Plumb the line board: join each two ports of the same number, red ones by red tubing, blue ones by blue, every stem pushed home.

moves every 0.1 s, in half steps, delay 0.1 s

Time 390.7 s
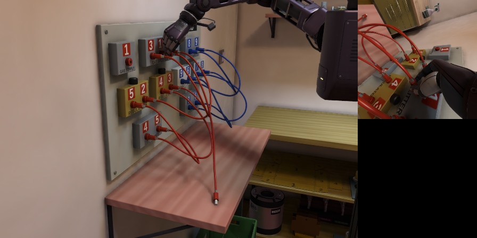C517 R491531547459583538455517413002t513529604i514550605m506538553r491536547l482535543e579480571

hold
hold
hold
hold
R498500499502508501500t501514495i502486495
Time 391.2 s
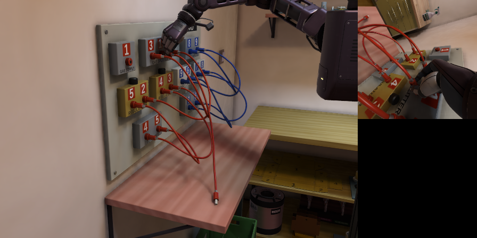C517 R490531547458583536457517411002t514528604i514550605m506538553r491536547l482535543e578481572

R503498495503516502500t500501500i500499500
Rt501498500i500502500
R504498498t501497500i500503500
R509498494
R518500491
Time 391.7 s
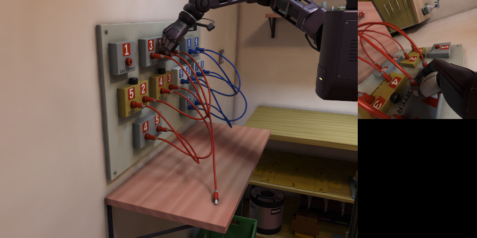C517 R490531547460582540451518415007t513526605i514553605m506538553r491536547l482535543e579478571

R524500485
R527500484500502500500
R519500489t500499500m500499503r500499502l500500501
R509500494500500500500m500500505r500499503l500499503
Ri499500500r500498506l501498504
